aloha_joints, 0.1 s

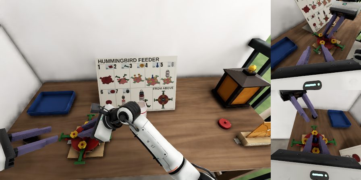R joints 22 -6 -40 93 -141 71 -34, 421 195 852, 14 76 -63, 98 -18 0, 26. L joints -41 58 24 118 -78 43 -55, 405 315 870, 57 -58 -58, -71 -70 0, 49. Torso joints 366. Base. Head -4 44. Camera 152 -6 1339, 72 -5 -69, -7 -100 0
[-0.707, 1.020, 0.424, 2.053, -1.367, 0.744, -0.953, 0.38, 0.383, -0.109, -0.701, 1.631, -2.461, 1.245, -0.600, 0.20, 0.366, 0.000, 0.000, 0.000, -0.070, 0.768]

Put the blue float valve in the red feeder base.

[-0.556, 1.178, 0.218, 2.107, -1.573, 0.557, -0.588, 0.39, 0.384, -0.110, -0.702, 1.631, -2.461, 1.245, -0.599, 0.20, 0.366, 0.000, 0.000, -0.001, -0.068, 0.768]
